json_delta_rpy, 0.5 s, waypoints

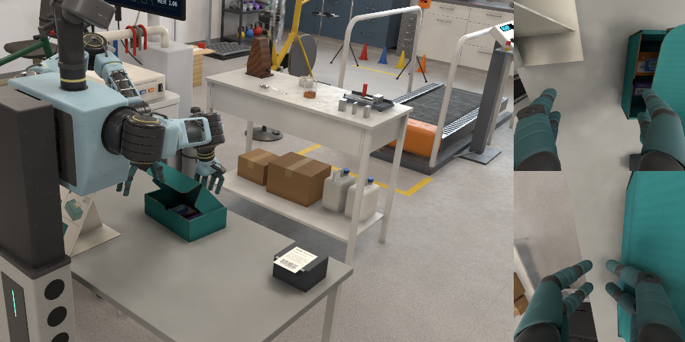R 572 12 79, 17 -1 -99, -98 10 -17, 17, tips 18 -17 131, 19 17 131, -19 17 131, -19 -17 131. L 291 37 192, 4 -1 -100, 99 -9 4, 112, tips 18 66 131, 19 -66 131, -19 -66 131, -19 65 131. Base. Camera -728 -1196 968, 72 56 -41, 64 -77 7

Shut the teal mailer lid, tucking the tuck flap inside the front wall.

{"right": {"position": {"x": 0.1, "y": 0.2, "z": -0.9}, "rotation": {"roll": -0.1, "pitch": -0.3, "yaw": 0.1}, "grip": 0.16, "index": {"index_x": 0.0, "index_y": 0.7, "index_z": 0.4}, "middle": {"middle_x": 0.0, "middle_y": 0.2, "middle_z": 0.0}, "ring": {"ring_x": 0.0, "ring_y": 0.1, "ring_z": 0.0}}, "left": {"position": {"x": 24.3, "y": -2.5, "z": 16.8}, "rotation": {"roll": 0.1, "pitch": 0.2, "yaw": 0.0}, "thumb": {"thumb_x": 0.1, "thumb_y": 0.1, "thumb_z": 0.0}, "index": {"index_x": 0.0, "index_y": 0.1, "index_z": 0.1}, "middle": {"middle_x": 0.0, "middle_y": 0.1, "middle_z": 0.1}, "ring": {"ring_x": 0.0, "ring_y": 1.0, "ring_z": 0.0}}}
